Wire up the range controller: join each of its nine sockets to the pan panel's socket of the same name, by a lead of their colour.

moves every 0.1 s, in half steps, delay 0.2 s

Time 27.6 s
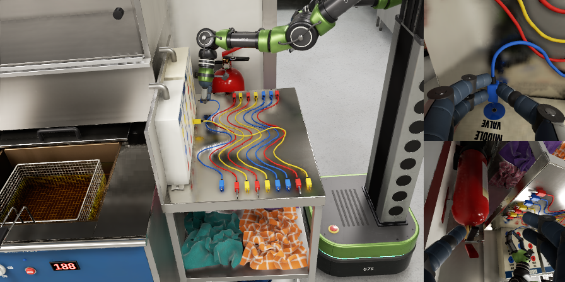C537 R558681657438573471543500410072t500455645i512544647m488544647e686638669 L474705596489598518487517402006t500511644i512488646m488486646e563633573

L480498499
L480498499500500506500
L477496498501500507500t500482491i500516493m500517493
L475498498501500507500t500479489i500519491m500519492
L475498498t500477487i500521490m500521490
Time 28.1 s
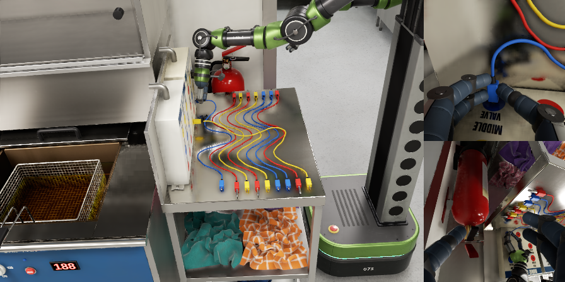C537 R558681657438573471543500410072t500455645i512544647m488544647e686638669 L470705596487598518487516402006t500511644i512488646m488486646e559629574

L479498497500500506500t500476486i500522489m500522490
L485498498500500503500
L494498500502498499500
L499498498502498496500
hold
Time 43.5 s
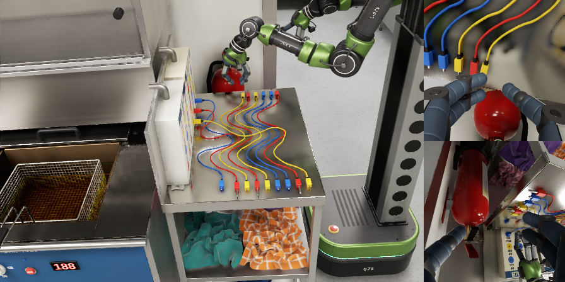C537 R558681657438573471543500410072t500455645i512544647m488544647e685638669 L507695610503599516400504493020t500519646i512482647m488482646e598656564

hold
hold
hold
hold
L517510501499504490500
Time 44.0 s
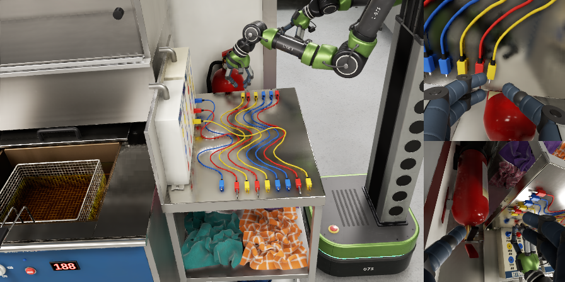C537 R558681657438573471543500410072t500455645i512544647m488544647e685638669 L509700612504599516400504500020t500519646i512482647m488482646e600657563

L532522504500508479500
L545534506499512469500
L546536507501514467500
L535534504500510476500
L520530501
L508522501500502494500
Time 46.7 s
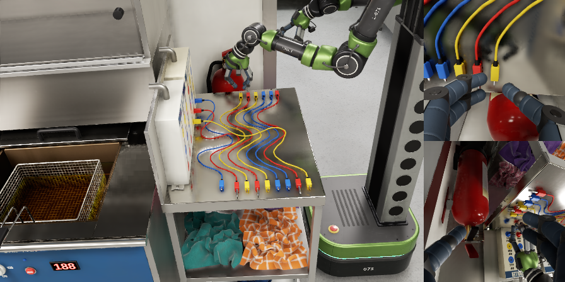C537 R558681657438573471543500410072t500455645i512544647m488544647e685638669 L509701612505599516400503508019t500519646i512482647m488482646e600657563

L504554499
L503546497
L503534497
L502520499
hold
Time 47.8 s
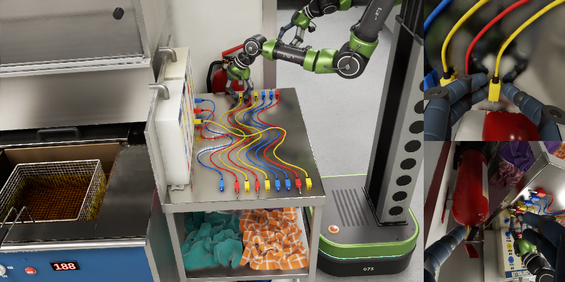C537 R558681657438573471543500410072t500455645i512544647m488544647e685638669 L509712612504599516400503503019t500519646i512483647m488483647e601657562

Lt500499499i500501499m500502499
Lt500489495i500508497m500509496
Lt500479489i500516493m500517492
Lt500479489m500517492
Lt500482491m500516493
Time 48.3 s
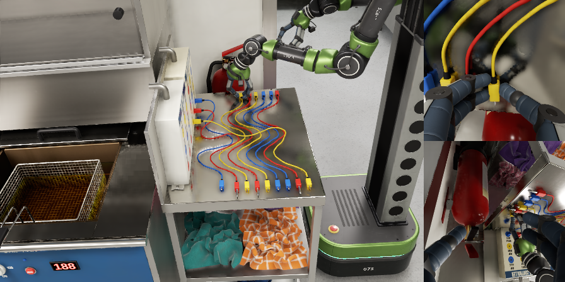C537 R558681657438573471543500410072t500455645i512544647m488544647e686638669 L509712612504599516400503503008t500513645i512488646m488488647e601657562

hold
hold
L502488499
L502468496
L501446492500486500500
L499432490500464497500
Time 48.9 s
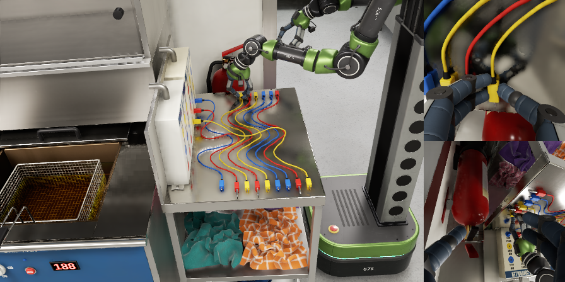C537 R558681657438573471543500410072t500455645i512544647m488544647e685638669 L509712612504599516400503503006t500511644i512488646m488488647e601657562

L497424487503444495500
L495422486505430493500
L490422482505422493500
L483424478505420493500
L476432473505418493500t500480490i500516493m500518492
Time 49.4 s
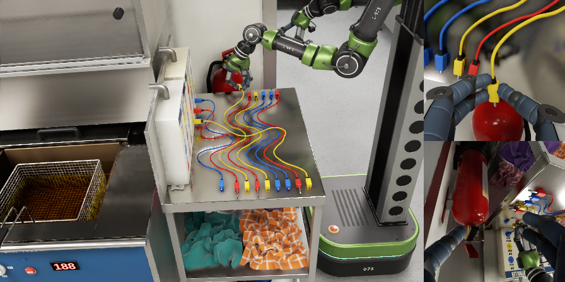C537 R558681657438573471543500410072t500455645i512544647m488544647e685638669 L508698610501598518404506474006t500511644i512488646m488488647e599656564

L467438468503418492500t500478488i500518491m500520490
L457452463503418492500t500479489i500518492m500520491
L447464461503420492500t500483492i500514494m500516493
L439480460505420493500
L435492462503420495500
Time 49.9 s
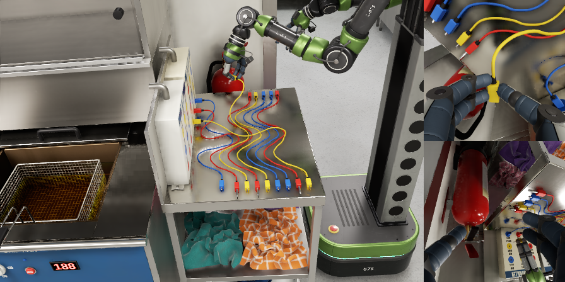C537 R558681657438573471543500410072t500455645i512544647m488544647e686638669 L503687605496598521429512430006t500511644i512489646m488488646e592653567

L424504465503426495500
L411512469503436495500
L407516475502454496500
L413516483t500482491i500515493m500517492
L438510490t500479489i500517492m500519491
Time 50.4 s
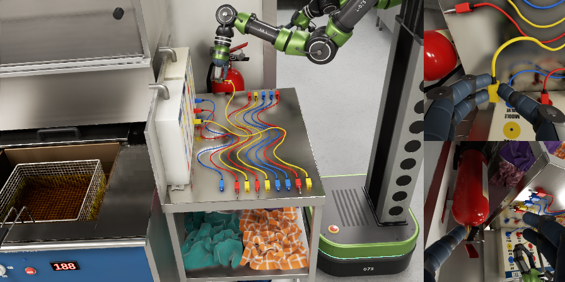C537 R558681657438573471543500410072t500455645i512544647m488544647e686638669 L486686598489598519479517404006t500511644i512488646m488488647e573642571

L466506495500496500500t500477487i500519491m500521490
L487500498t500475486i500520490m500522489
Lt500480490i500516493m500518492
Lt500483492i500514494m500516493
hold
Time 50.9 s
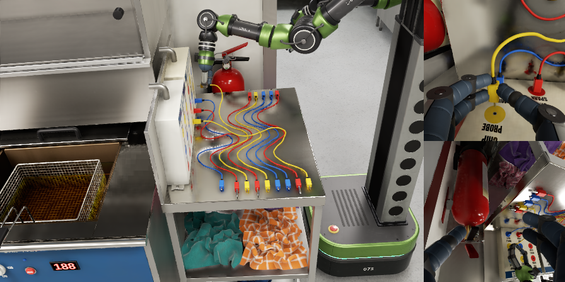C537 R558681657438573471543500410072t500455645i512544647m488544647e686638669 L476688596489598518487517402006t500511643i512488646m488488646e566636572

hold
L496500498500506503500
L490500498500510503500
L486500499
L483498499
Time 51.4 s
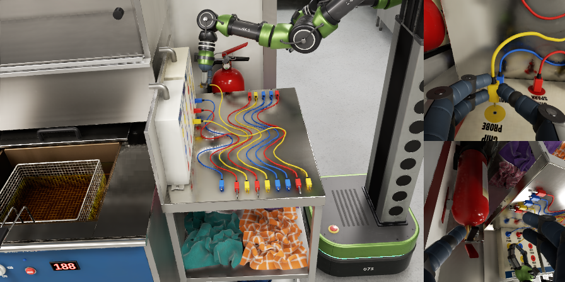C537 R558681657438573471543500410072t500455645i512544647m488544647e686638669 L476688596489598518486517402006t500511644i512488646m488488647e565636572

L480498499
L477498498
L475498498500500503500
L475498498
L473498500501500504500t500482491i500515493m500517492
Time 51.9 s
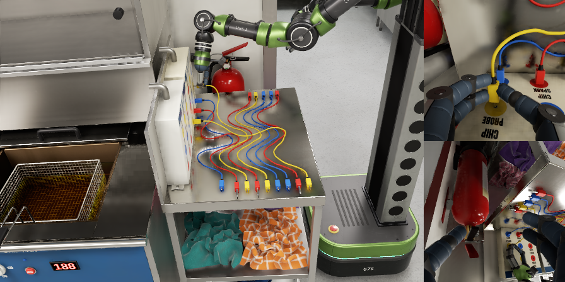C537 R558681657438573471543500410072t500455645i512544647m488544647e686638669 L472688596489598519482517403006t500511644i512488646m488488647e562632573

L472496498t500479489i500517492m500519491
L475498498t500477487i500519491m500522490
Lt500476486i500521490m500523489
L490498498
L499498498
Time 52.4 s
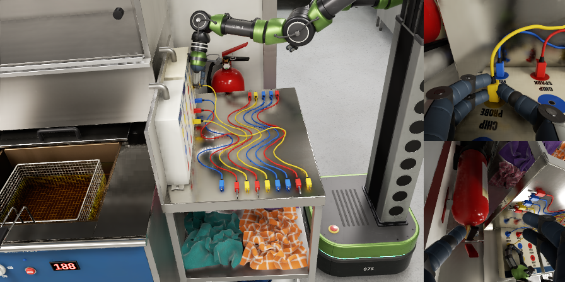C537 R559681656438573471543500410072t500455645i512544647m488544647e686638669 L469688596488597519482517403006t500511643i512488646m488488647e559630573

L500498500500500500500
L500498500500500500500
hold
hold
hold
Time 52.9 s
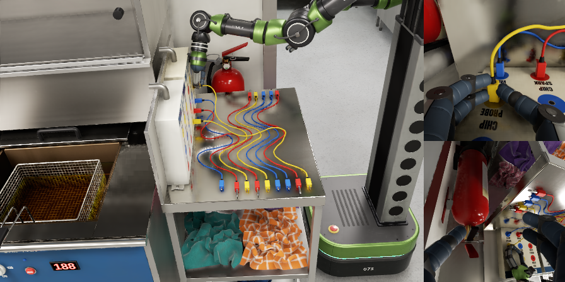C537 R558681657438573471543500410072t500455645i512544647m488544647e685638669 L469688596488598519482517403006t500511643i512488646m488488647e560630573

L502498499
L504498499
hold
hold
hold
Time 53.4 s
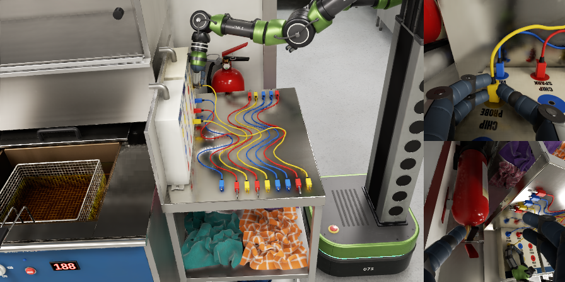C537 R558681657438573471543500410072t500455645i512544647m488544647e685638669 L469688596488597519482517403006t500511643i512488646m488488647e560631573

L506498500
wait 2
Lt500477487i500520490m500522489
Lt500483492i500514494m500516493
Lt500497498i500503498m500504497
Lt500507502i500495501m500496500
Lt500508502i500494501m500495500
Lt500507502i500494501m500495500
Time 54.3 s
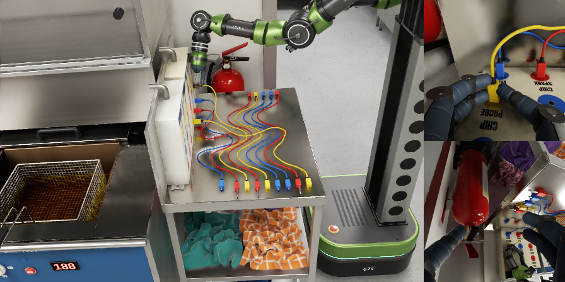C537 R558681657438573471543500410072t500455645i512544647m488544647e686638669 L469688596488597519482517403007t500512643i512488646m488487647e561631573

L503496497i500497500m500497500
L506484498t500501500i500499500m500499500
L513468499500502500500t500499500
L535452504498514501500t500499500
L559444510497530503500
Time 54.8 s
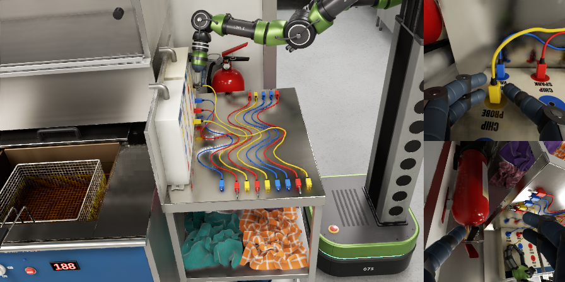C537 R558681657438573471543500410072t500455645i512544647m488544647e686638669 L470687596488597519482517403020t500519645i512482646m488482646e562632573

L583454515495550504500
L595468523497566505500
L602488528497576505500
L601498531495580507500
L598508533494580505500
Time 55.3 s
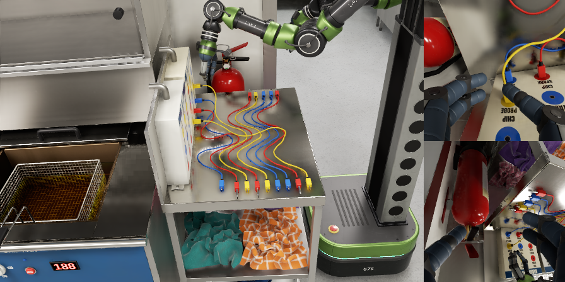C537 R558681657438573471543500410072t500455645i512544647m488544647e686638669 L481679599490598520460514409020t500519645i512482646m488482646e571641572

L597514535494580505500
L597524535494580505500
L594532535495582507500
L590544533495582507500
L582554530497580505500
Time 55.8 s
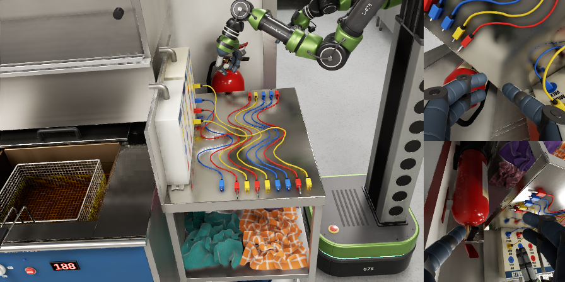C537 R558681657438573471543500410072t500455645i512544647m488544647e685638669 L502681606498598519415509448020t500519645i512482646m488482646e593654567

L569566524497574505500
L553574518497566505500
L535572512498546504500
L519562507
L510540502
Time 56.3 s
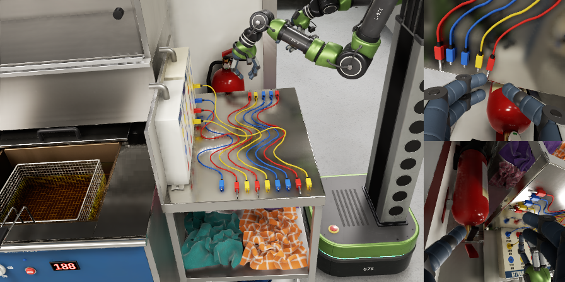C537 R558681657438573471543500410072t500455645i512544647m488544647e685638669 L516692611503599516400504494020t500519645i512482646m488482646e604658562

hold
hold
hold
hold
L498522501
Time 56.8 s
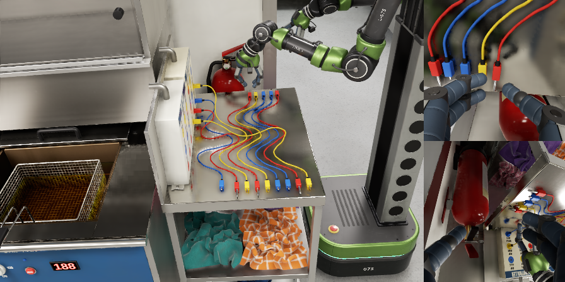C537 R558681657438573471543500410072t500455645i512544647m488544647e685638669 L519700612504599515400503505020t500519645i512482646m488482646e608659560

L496544501
L496560501
L499560498
L502548499
L502536499
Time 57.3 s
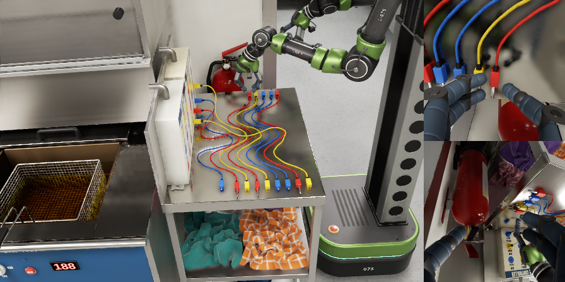C537 R558681657438573471543500410072t500455645i512544647m488544647e686638669 L518706612504599515400504505020t500519645i512482646m488482646e607659560

L502520499
hold
hold
hold
hold
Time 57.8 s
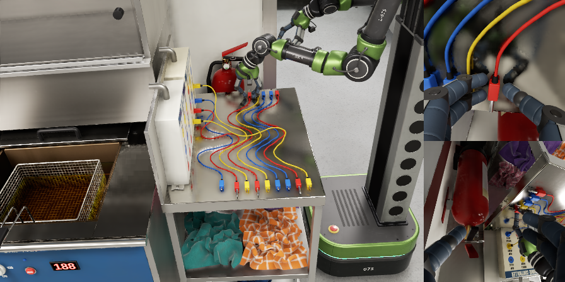C537 R558681656438573471543500410072t500455645i512544647m488544647e685638669 L518712612504599515400504505018t500519645i512483646m488483646e608659560

Lt500496500i500503500m500503500
Lt500495500i500504500m500504500
Lt500495500i500504500m500504500
Lt500495500i500504500m500504500
Lt500500499i500504500m500499500
Lt500495498i500503499m500504499
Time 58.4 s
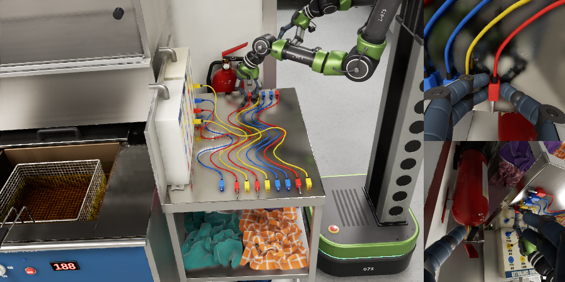C537 R558681657438573471543500410072t500455645i512544647m488544647e686638669 L518712612504599515400503505012t500515646i512486646m488486646e608659560

Lt500484493i500511495m500512495
Lt500475487i500518491m500520491
Lt500480489i500516493m500517492
Lt500482491i500514494m500516493
L502496499
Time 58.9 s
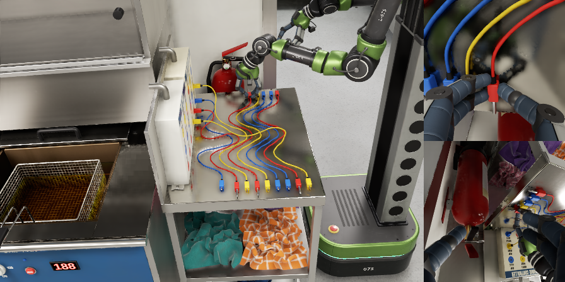C537 R558681657438573471543500410072t500455645i512544647m488544647e686638669 L518712612504599515400504505007t500511644i512488646m488487646e608659560

L502480496
L502458490500498500500
L500424479502486499500
L498396470503470497500
L494380460503450495500
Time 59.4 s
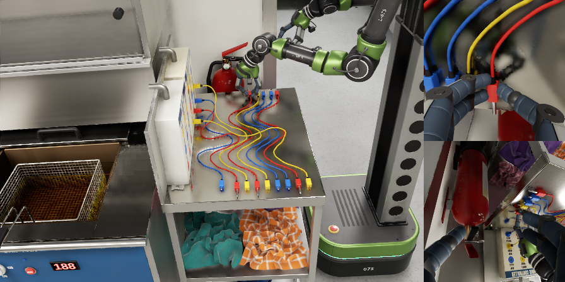C537 R558681657438573471543500410072t500455645i512544647m488544647e685638669 L518710612504599515400503505006t500511644i512488646m488487646e608659560

L490376453503434495500t500481491i500515494m500517493
L485380444505424493500t500479488i500518492m500519491
L480386435505420493500t500476487i500520491m500521490
L473398423503418492500t500475485i500521490m500522489
L463412413503418492500
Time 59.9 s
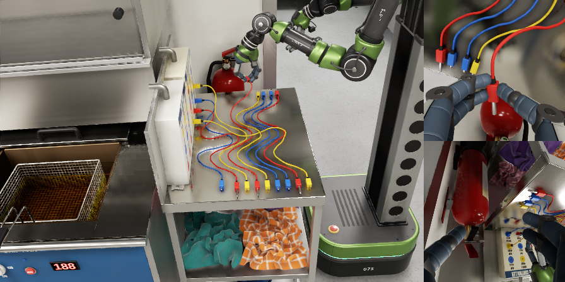C537 R558681657438573471543500410072t500455645i512544647m488544647e686638669 L516688604501598519404506472006t500510644i512488646m488487646e605658560

L453432400503418492500
L446454393503418492500
L439480388503418492500
L435504389503420492500
L429526395505420493500
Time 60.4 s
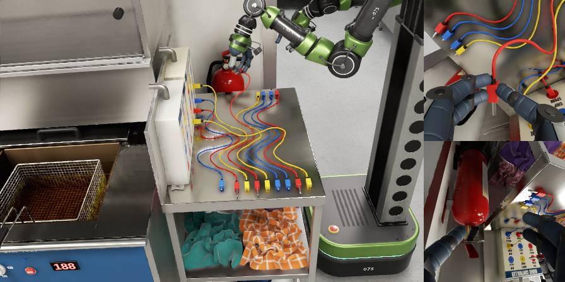C537 R558681657438573471543500410072t500455645i512544647m488544647e686638669 L508672587495598521434513426006t500510643i512488646m488486646e594655561

L423544403503426495500
L411566413502446496500
L401580427
L413574449
L431556470
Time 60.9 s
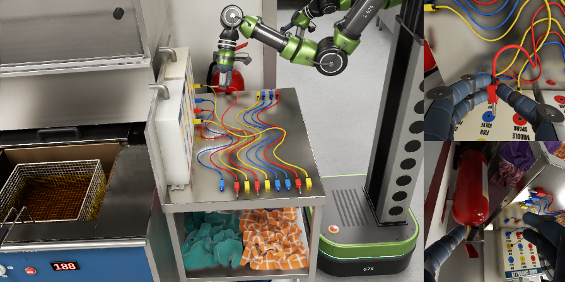C537 R558681656438573471543500410072t500455645i512544647m488544647e686638669 L493677567489597520481518403006t500510643i512488646m488486646e581650558

L461532489
L482514497
hold
L500500500
hold
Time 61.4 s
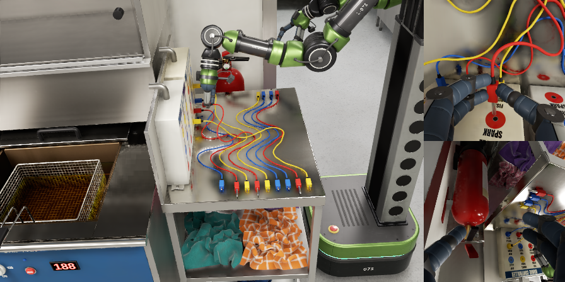C537 R558681656438573471543500410072t500455645i512544647m488544647e686638669 L479688560489598519486518403006t500510643i512488646m488486646e572645556

hold
L499502498
L497502497
L493502498498500501500
L487500498
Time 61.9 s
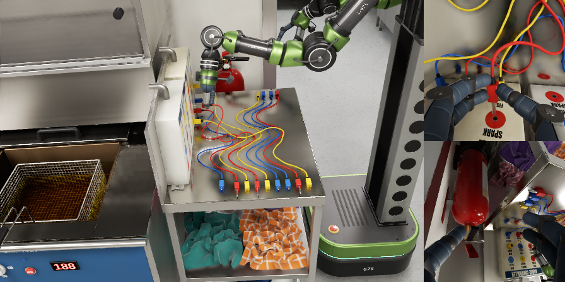C537 R558681656438573471543500410072t500455645i512544647m488544647e686638669 L479688560489598519486517403006t500510643i512488646m488486646e572644556

L482498500
L477498501
L476498500
L476498500
L476498500500500503500
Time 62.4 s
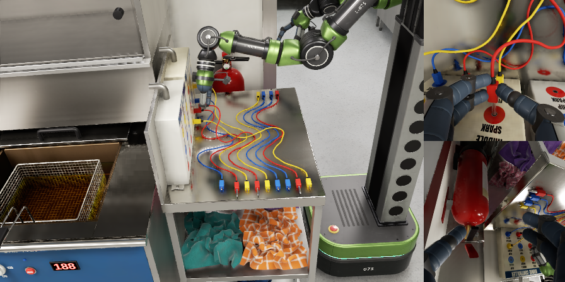C537 R558681656438573471543500410072t500455645i512544647m488544647e686638669 L475688560488598518486517402006t500510643i512488646m488486646e570643556

L475498498
L472498498
L470498499500500503500
L466498501
L466500501
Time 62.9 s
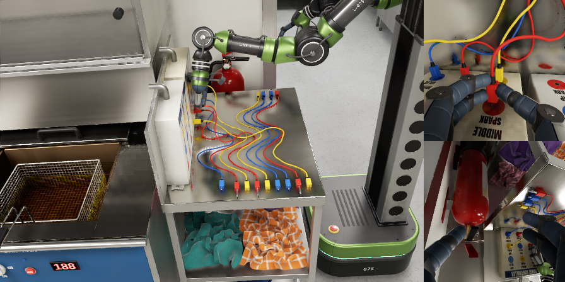C537 R558681656438573471543500410072t500455645i512544647m488544647e686638669 L471688560488598518485516402006t500509643i512488646m488486646e566639557

L473500500
hold
L492500499
L499500498501500502500
L500500500
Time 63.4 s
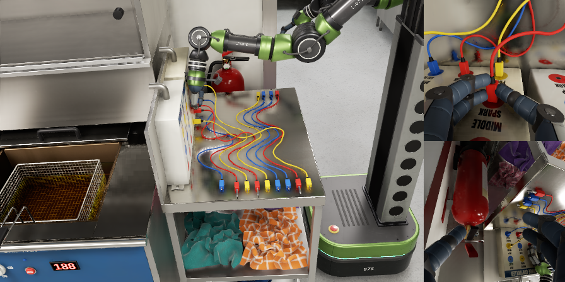C537 R559681656438573471543500410072t500455645i512544647m488544647e686638669 L469688560488598518485516402006t500509643i512487646m488486646e563637557

hold
hold
hold
L503500500
L506500500
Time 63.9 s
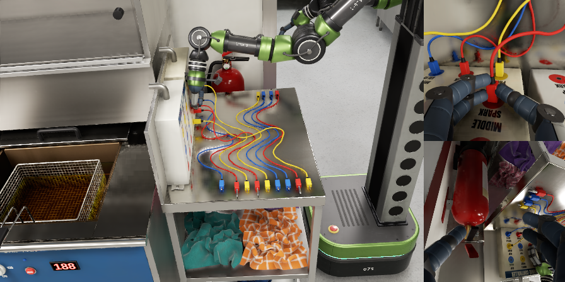C537 R558681656438573471543500410072t500455645i512544647m488544647e685638669 L469688560488598519485517403006t500509643i512487646m488486646e563638557

hold
hold
hold
L506500500
hold
hold
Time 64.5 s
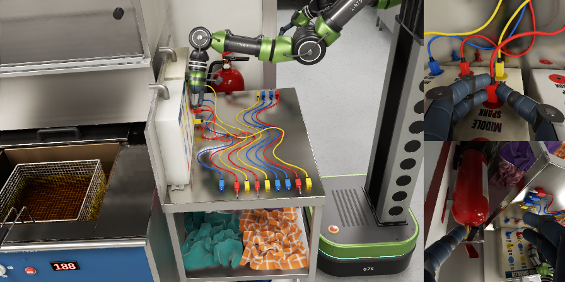C537 R558681656438573471543500410072t500455645i512544647m488544647e686638669 L469688560488597519485517403006t500509643i512488646m488486646e564638557

L503498500
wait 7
Lt500477487i500520490m500522489
Lt500485493i500514494m500516493
Lt500499500i500503499m500505498
Lt500508502i500496501m500497500
Lt500509502i500495501m500497500
Lt500509502i500495501m500497500
Lt500504501
Lt500501500i500499500m500499500
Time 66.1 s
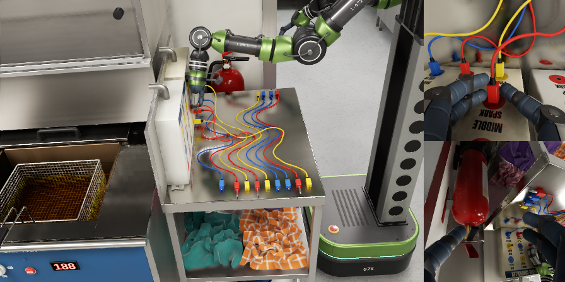C537 R558681657438573471543500410072t500455645i512544647m488544647e686638669 L469688560488597519485517403016t500517645i512484647m488483647e564638557

L503494500t500499500
L508482501
L522466504500502500500
L552450521498516501500
L585446543497534503500
L613456566495554504500
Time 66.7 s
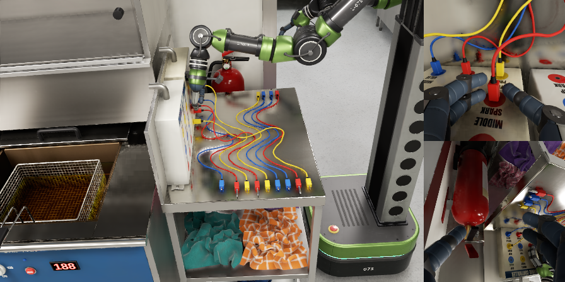C537 R558681656438573471543500410072t500455645i512544647m488544647e686638669 L470686560488597519485517403019t500519646i512482647m488482647e565639557

L631472582495568504500
L635490594495578507500
L637500598495580507500
L635508603495582507500
L632514602494582505500
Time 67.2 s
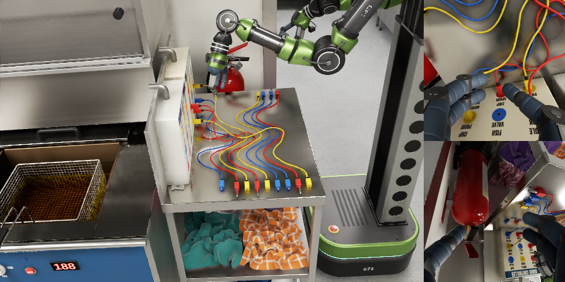C537 R558681657438573471543500410072t500455645i512544647m488544647e686638669 L493679575492598520447513416019t500519646i512482647m488482647e588653559

L631520604495582504500
L631526604495580504500
L629536602497580505500
L624550599497578505500
L612570588497570505500
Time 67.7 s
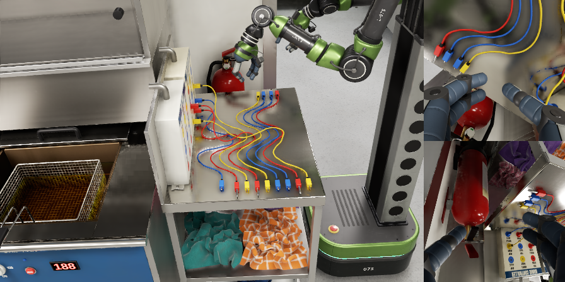C537 R558681657438573471543500410072t500455645i512544647m488544647e685638669 L517682593498598518412507452019t500519646i512482647m488482647e606659558

L593582576498558504500
L563580551500538503500
L536566529
L515542511
L505522503502502499500
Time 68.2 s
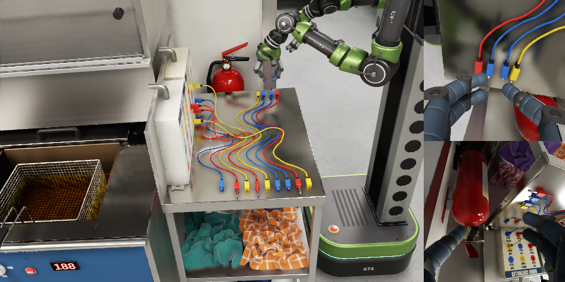C537 R558681657438573471543500410072t500455645i512544647m488544647e685638669 L539696611503599515400503498019t500519646i512482647m488482647e622661552

hold
hold
hold
L497518497t500499500i500501500
L493536495500502500500t500495499i500504499m500504499
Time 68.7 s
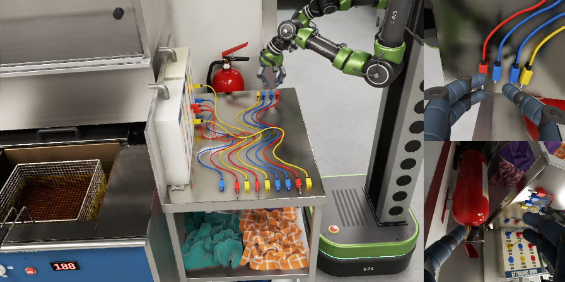C537 R558681657438573471543500410072t500455645i512544647m488544647e685638669 L540700612503599516400504499019t500519646i512482647m488482647e623661551

L493550495t500499500i500501500m500502500
L495552497
L499544498
L500532500
L502522499
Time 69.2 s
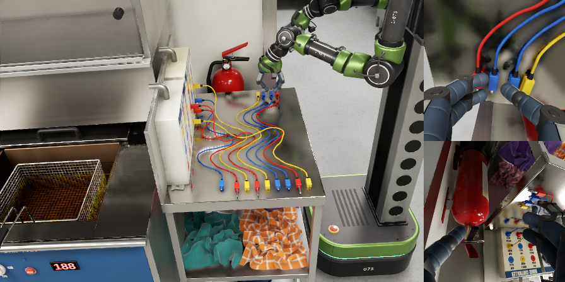C537 R558681657438573471543500410072t500455645i512544647m488544647e686638669 L539708611504599516400504500016t500517645i512484647m488484646e623661551

L502518499
L502514499
hold
hold
Lm500498501
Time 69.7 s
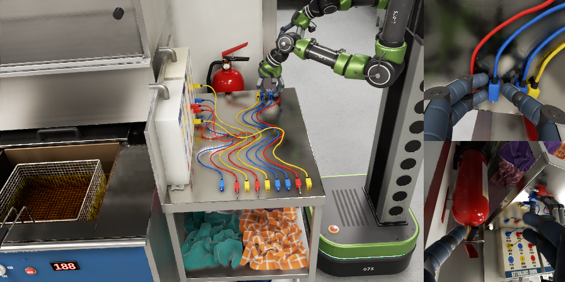C537 R558681657438573471543500410072t500455645i512544647m488544647e685638669 L539712611504599516400504500015t500517645i512484647m488485646e624661551

hold
hold
L501500502t500495500i500505500m500505500
hold
L500500503t500495500i500505500m500506500
L501496502t500495498i500503499m500504498
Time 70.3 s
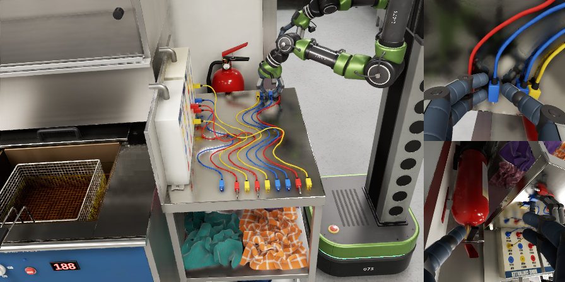C537 R558681657438573471543500410072t500455645i512544647m488544647e685638669 L539712611504599516400504500015t500516646i512484647m488485647e624661551

L500484497t500485492i500510495m500513494
L499464493500498500500t500476486i500517491m500520490
L494434484502488499500t500475486i500520491m500522490
L489408475502476499500t500481490i500516493m500518492
L480392465503456497500t500482492i500515494
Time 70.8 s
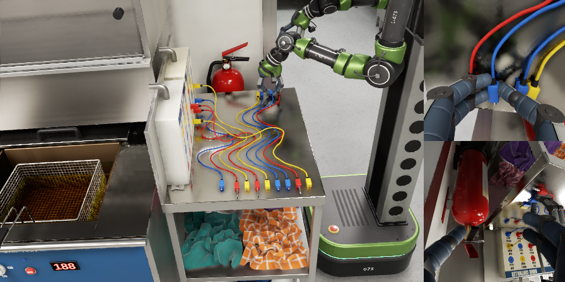C537 R558681657438573471543500410072t500455645i512544647m488544647e686638669 L539710611504599516400504500006t500511644i512489646m488487647e624661551

L470388457503438495500
L452396449505426493500t500479489i500517492m500520491
L439410442503420492500t500477487i500519491m500522490
L421428437503418492500t500474485i500521489m500524488
L409446433503418492500
